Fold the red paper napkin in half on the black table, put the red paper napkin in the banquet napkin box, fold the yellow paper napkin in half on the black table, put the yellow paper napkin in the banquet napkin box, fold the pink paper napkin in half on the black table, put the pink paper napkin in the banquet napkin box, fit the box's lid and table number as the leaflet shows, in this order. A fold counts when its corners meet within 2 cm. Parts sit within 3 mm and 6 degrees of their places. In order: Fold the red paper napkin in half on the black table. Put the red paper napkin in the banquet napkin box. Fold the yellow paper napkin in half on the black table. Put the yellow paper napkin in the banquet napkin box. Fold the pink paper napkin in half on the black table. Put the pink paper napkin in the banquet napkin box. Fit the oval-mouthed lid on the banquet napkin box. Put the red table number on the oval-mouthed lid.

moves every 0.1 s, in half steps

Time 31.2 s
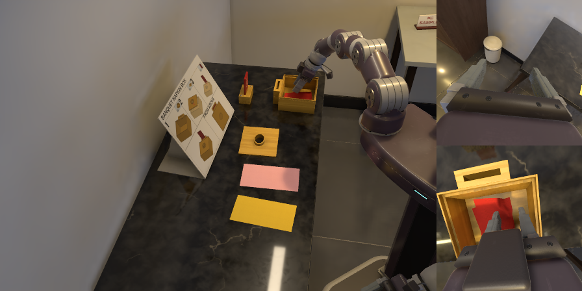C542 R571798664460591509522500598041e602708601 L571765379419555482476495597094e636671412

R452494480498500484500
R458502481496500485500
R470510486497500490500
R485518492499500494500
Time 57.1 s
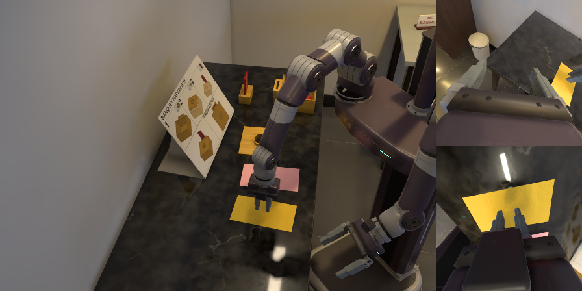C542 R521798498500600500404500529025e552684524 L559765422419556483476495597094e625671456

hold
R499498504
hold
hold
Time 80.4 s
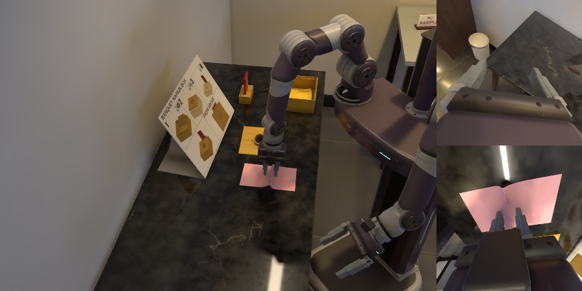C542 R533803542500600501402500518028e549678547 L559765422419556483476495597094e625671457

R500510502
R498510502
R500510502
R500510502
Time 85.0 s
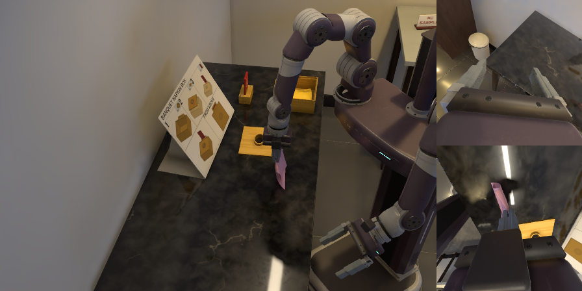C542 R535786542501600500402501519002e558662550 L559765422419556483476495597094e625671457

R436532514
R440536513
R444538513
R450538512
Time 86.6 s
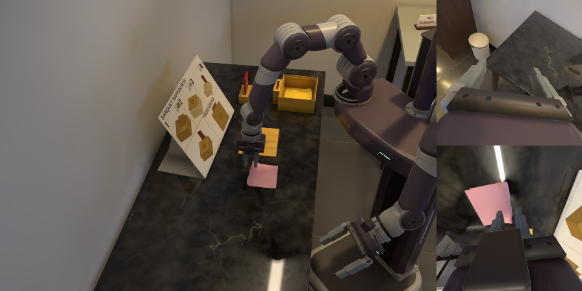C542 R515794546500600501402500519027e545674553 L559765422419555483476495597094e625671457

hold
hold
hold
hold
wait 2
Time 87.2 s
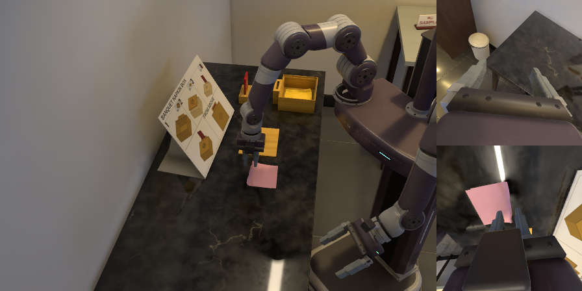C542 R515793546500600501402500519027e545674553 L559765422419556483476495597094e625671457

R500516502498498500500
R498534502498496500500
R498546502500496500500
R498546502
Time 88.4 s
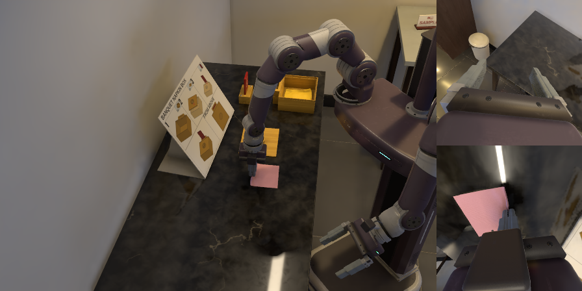C542 R517806546500600500401500516002e541684552 L559765422419556483476495597094e625671457

hold
R504496501
R502478500
R504456502500502500500
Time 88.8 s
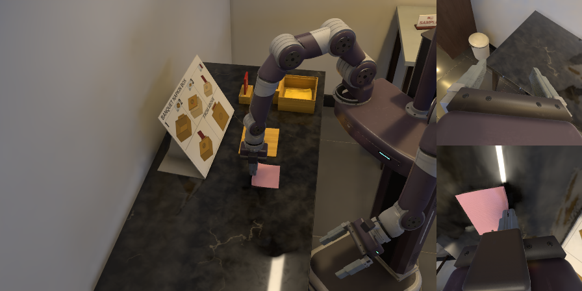C542 R517804546500600500401500516002e542682552 L559765422419556483476495597094e625671457

R505436505500508500500
R509424509500514500500
R510410515500524500500
R515402524500532498500
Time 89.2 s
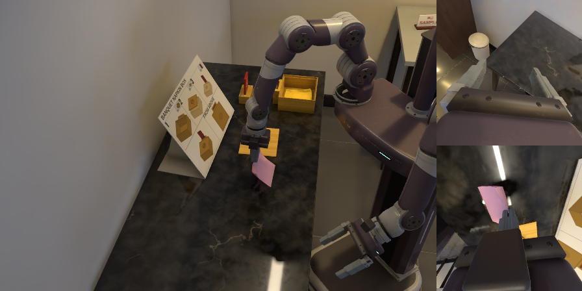C542 R519787548499600500404499529002e548669554 L559765422419556483476495597094e625671457

R522414535498536498500
R528434546498538498500
R535460557500538498500
R542480568502538498500
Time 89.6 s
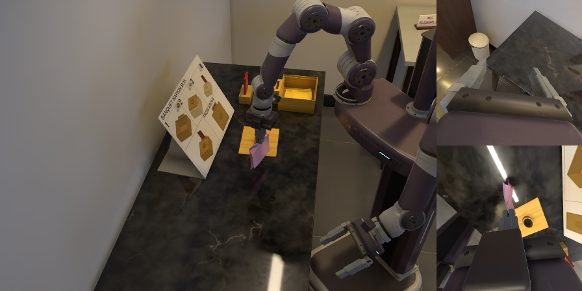C542 R525775557499600499415500553002e558657561 L559765422419555483476495597094e625671457

R545492574502540498500
R545496576500540498500
R547498576500538498500
R547498574502538500500
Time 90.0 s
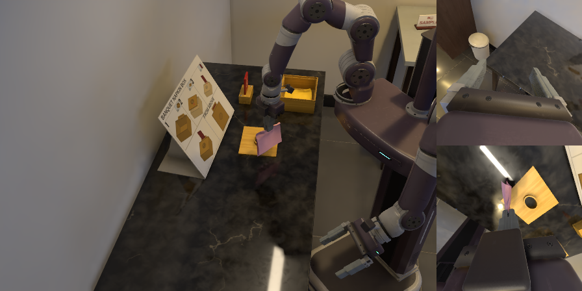C542 R534774572500600499433500574002e563654570 L559765422419556483476495597094e625671457

R547498574502540500500
R547498576502540498500
R547498576502538498500
R547498576502538498500
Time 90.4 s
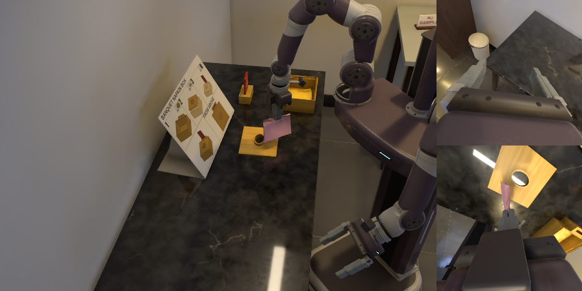C542 R544774587499600499456500590002e568652578 L559765422419555483476495597094e625671457

R547496576502540498500
R549496577502540498500
R549498577502538498500
R549498577502538498500
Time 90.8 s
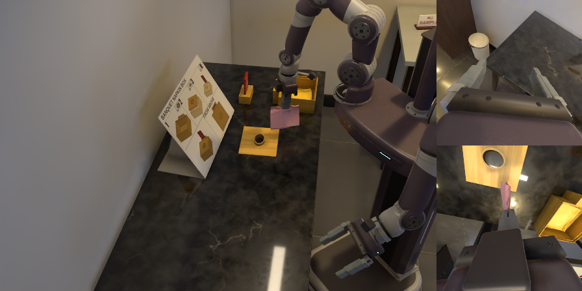C542 R553774602499600499482501598002e574651587 L559765422419555483476495597094e625671457

R547498576502540498500
R547496576502540498500
R547496572502538498500
R546498568502534498500
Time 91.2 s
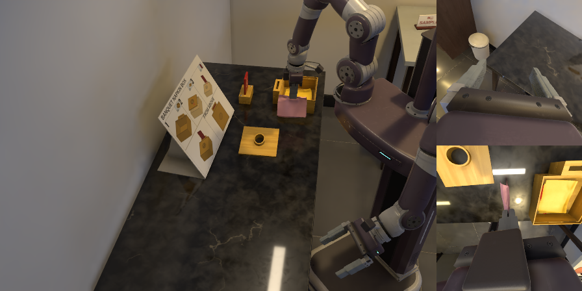C542 R562773616499600500510501600002e579651595 L559765422419555483476495597094e625671457

R537498555502528498500
R525498541500522498500
R513498522
R505500509502504500500
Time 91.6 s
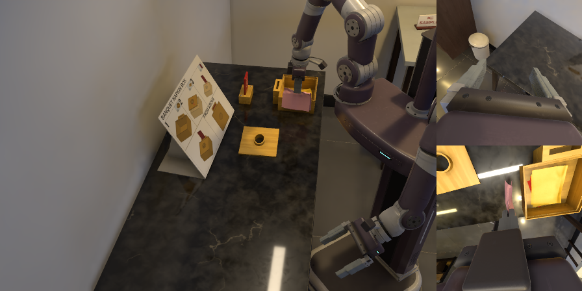C542 R567773623500600500522500598002e582652599 L559765423419555483476495597094e625671457

hold
hold
R502498498
hold
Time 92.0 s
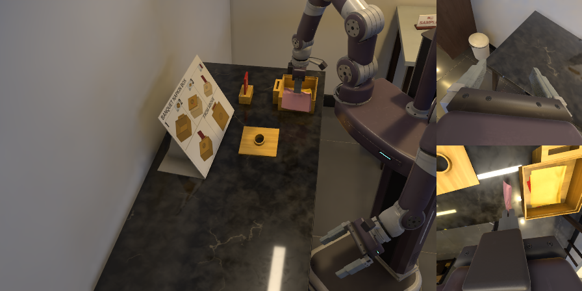C542 R567773623500600500522500598002e582652599 L559765422419555483476495597094e625671457

hold
hold
hold
hold
R500498498
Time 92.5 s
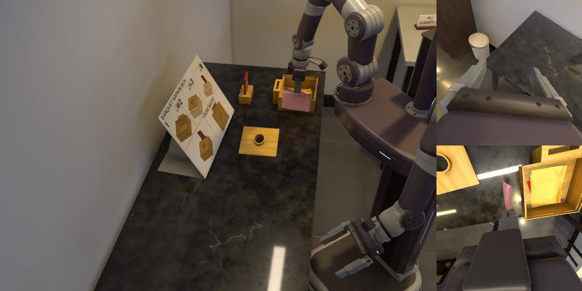C542 R567773623500600500522500598002e582652599 L559765422419555483476495597094e625671457

hold
hold
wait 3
R505506521
R510514546
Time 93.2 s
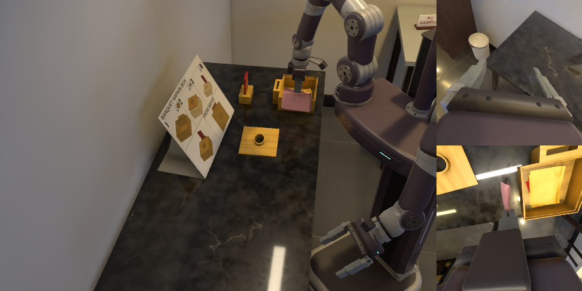C542 R567774626500600500522500598002e582652600 L559765422419555483476495597094e625671457

R516520567
R518524579
R518528581
R518530579
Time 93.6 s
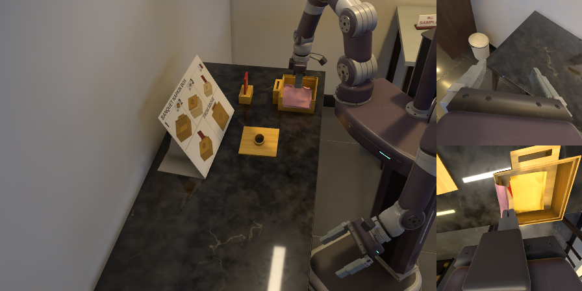C542 R571780641499600499522501598002e583659611 L559765423419555483476495597094e625671457

R517534571502500498500
R516536565
R515540560
R513540556
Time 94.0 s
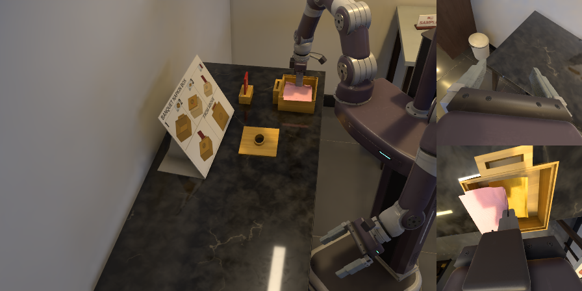C542 R574788655500600499522501598002e584668622 L559765423419555483476495597094e625671457

R512540548
R511540542
R508536535
R506530529502500500522
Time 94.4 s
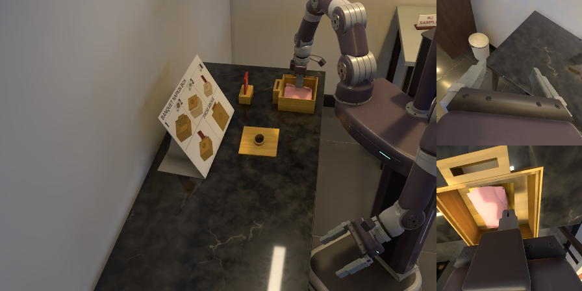C542 R576796663500600499522501598002e585677629 L559765423419555483476495597094e625671457

R504518517
hold
R502498498
hold
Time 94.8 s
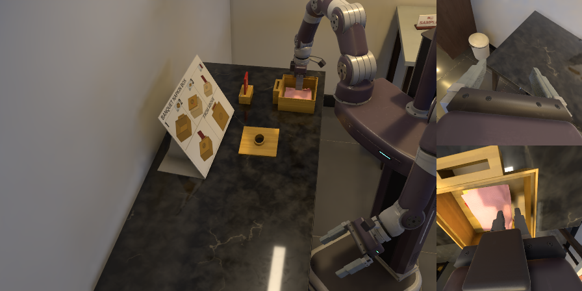C542 R576798665500600500522500598024e585680631 L559765423419555483476495597094e625671457

hold
hold
R500474498
R499446494
R496422483
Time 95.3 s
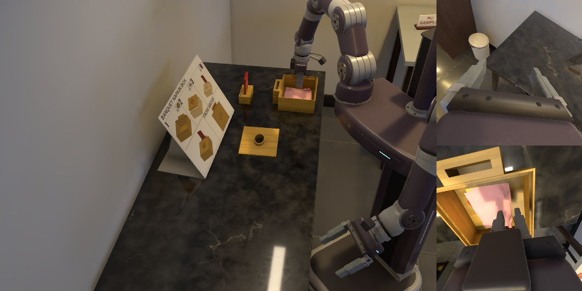C542 R576793664500600500522500598024e585676629 L559765423419555482476495597094e625671457

R494412469500502500540
R482426451500512502540
R470450438501524506531
R460478434501532510500
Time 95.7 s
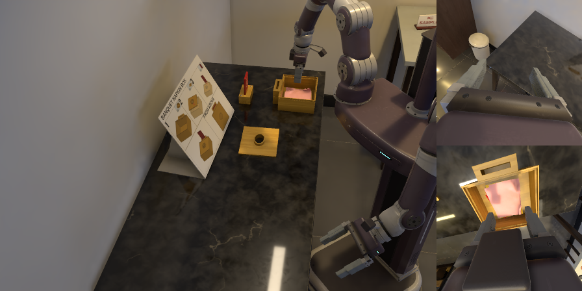C542 R572778656498600502530499595066e585662618 L559765422419555482476495597094e625671457

R458496436501536510500
R457504440503538510500
R457506440504538513500
R457506438504538513500
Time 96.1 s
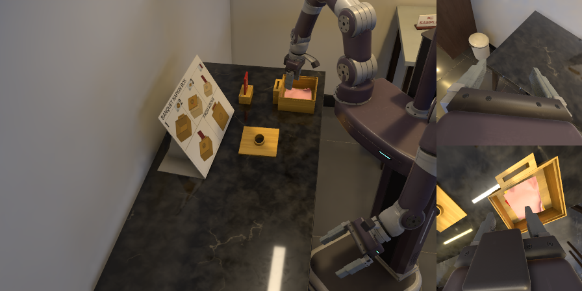C542 R563779643492599506554499584066e581659611 L559765423419556482476495597094e625671457

R457506438505538511500
R457506438505538509500
R457508442505538509500
R455510442507538509500
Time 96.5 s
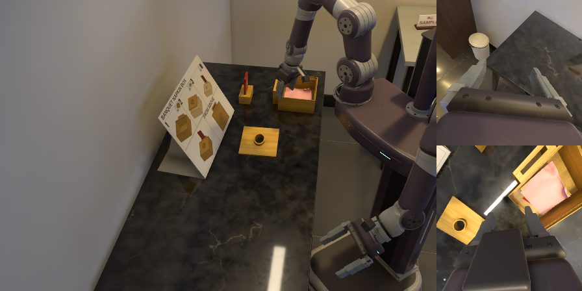C542 R554780631489598514575499566066e574657606 L559765422419555483476495597094e625671457

R455510442507538509500
R457510440507538509500
R459510438507538509500
R459512438509538507500
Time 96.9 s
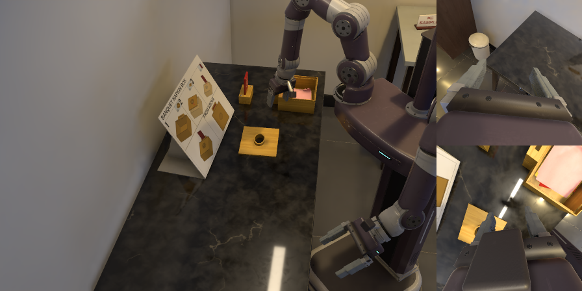C542 R546783619489597523590500543066e562659598 L559765422419556482476495597094e625671457

R459514440509536505500
R461516441509536505500
R461518441509538505500
R463518441508538503500
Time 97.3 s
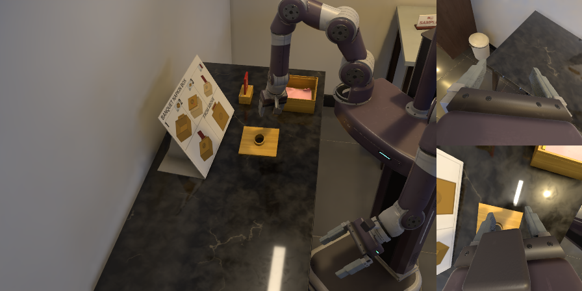C542 R537787608495594533599500517066e549663585 L559765422419556482476495597094e625671457

R463518441508536503500
R465518443510536501500
R469516446508534501500
R477512455506528501500
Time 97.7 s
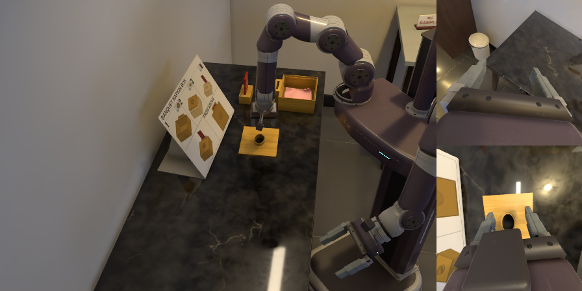C542 R529790596504591540600500491066e538669571 L559765422419556482476495597094e625671457

R484508468504520501500
R492504483502510500500
hold
hold
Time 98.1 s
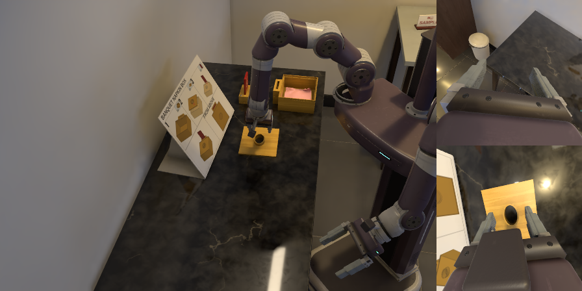C542 R527792592508590542598500481066e535671567 L559765422419556483476495597094e625671457

hold
hold
hold
R500514498
R501530496500498500500
